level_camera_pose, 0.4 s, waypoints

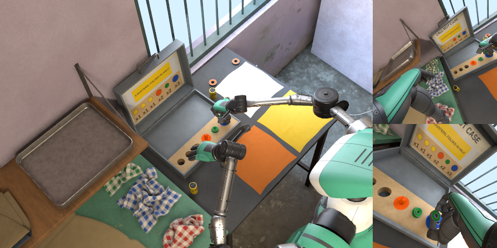R -4 1655 1109, 1 100 0, -71 1 70, 14, tips 17 26 107, 17 66 108, 6 45 63, -10 43 56, -22 42 50. L -46 1356 737, 0 100 0, 80 0 -59, 96, tips 15 12 123, 21 -106 124, 4 -106 125, -13 -107 122, -28 -104 102. Base. Camera 1751, -8 83 55, 100 10 0
R499914527501600500429501570014t500500500i500500500m500500500r500500500l500500500 L488839434500600500580500441096t500500500i500500500m500500500r500500500l500500500 B500500500

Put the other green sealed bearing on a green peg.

R492916523500600500429500570000t500503498i501494498m500499500l501499501
